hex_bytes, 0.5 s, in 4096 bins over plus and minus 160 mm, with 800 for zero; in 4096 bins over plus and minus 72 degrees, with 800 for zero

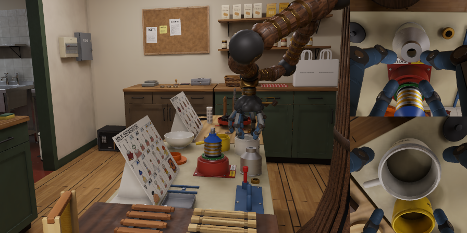R 377 423 1781, 0 100 0, -99 0 -14, 147, tips 0 -83 179, 83 0 179, 0 84 179, -83 0 179. L 321 377 1479, 0 100 0, 55 0 -84, 59, tips 0 39 179, 40 0 179, 0 -39 179, -40 0 179. Base. Camera 1337, -1 19 98, 100 3 0

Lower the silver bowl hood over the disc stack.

8008008008008008003E880080080080080080080080080080080080085384782C8058057F5B26800800800800800800800800800800800800800800800
